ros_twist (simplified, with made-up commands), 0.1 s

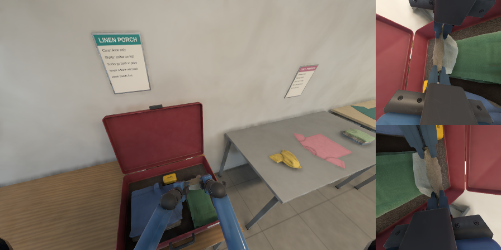R 534 -94 144, 64 21 -74, 71 22 67, 8. L 504 6 140, 68 -37 -64, -72 -15 -68, 8. Base. Head 0 38. Camera 116 0 916, 79 0 -61, 0 -100 0

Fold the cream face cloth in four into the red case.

right_twist: {linear: {x: -0.081, y: -0.026, z: -0.046}, angular: {x: -0.01, y: 0.11, z: 0.00}}
right_gripper: {position: 0.005}
left_twist: {linear: {x: -0.086, y: -0.024, z: -0.042}, angular: {x: -0.04, y: 0.10, z: -0.03}}
left_gripper: {position: 0.004}
cmd_vel: {linear: {x: 0.000, y: 0.000}, angular: {z: 0.00}}
head: {pan: 0.00, tilt: 0.00}
